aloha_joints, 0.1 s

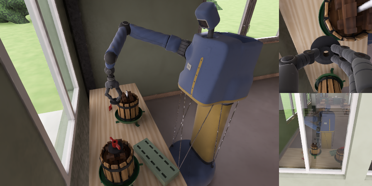R joints 112 39 -119 108 -71 12 -3, 738 -225 348, -2 1 -100, -94 35 2, 27, tips 0 -26 175, 15 23 178, -15 25 178. Torso joints 777. Base. Camera 890 893 1095, -27 -80 -54, -94 34 -4
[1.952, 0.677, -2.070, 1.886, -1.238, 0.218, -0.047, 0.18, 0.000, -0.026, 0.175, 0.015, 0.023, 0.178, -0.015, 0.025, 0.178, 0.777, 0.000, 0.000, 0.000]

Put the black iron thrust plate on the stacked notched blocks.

[2.010, 0.750, -2.067, 1.983, -1.277, 0.242, -0.029, 0.08, 0.000, 0.001, 0.164, 0.015, 0.002, 0.170, -0.015, 0.003, 0.170, 0.777, 0.000, 0.000, 0.000]
